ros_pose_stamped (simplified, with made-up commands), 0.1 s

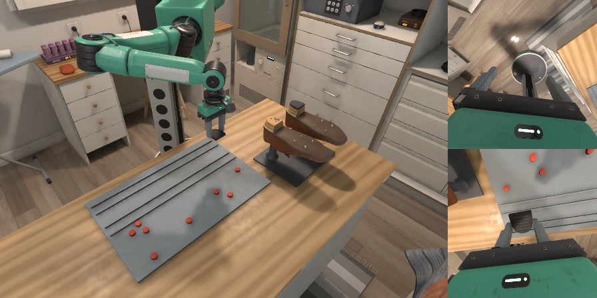R 248 -596 183, 0 0 -100, -64 -77 1, 45. L 416 184 370, 0 0 -100, 0 -100 0, 110. Base. Camera 376 -1391 797, -9 75 -65, 99 12 0
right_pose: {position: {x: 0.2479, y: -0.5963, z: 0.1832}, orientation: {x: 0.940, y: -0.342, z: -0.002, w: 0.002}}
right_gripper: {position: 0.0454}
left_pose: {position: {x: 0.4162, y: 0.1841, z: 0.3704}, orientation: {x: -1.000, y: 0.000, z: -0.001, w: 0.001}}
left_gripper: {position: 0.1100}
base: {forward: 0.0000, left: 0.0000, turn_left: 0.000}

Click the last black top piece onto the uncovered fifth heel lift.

right_pose: {position: {x: 0.2928, y: -0.5661, z: 0.1981}, orientation: {x: 0.940, y: -0.340, z: 0.001, w: 0.001}}
right_gripper: {position: 0.0364}
left_pose: {position: {x: 0.4161, y: 0.1842, z: 0.3706}, orientation: {x: -1.000, y: 0.000, z: -0.001, w: 0.000}}
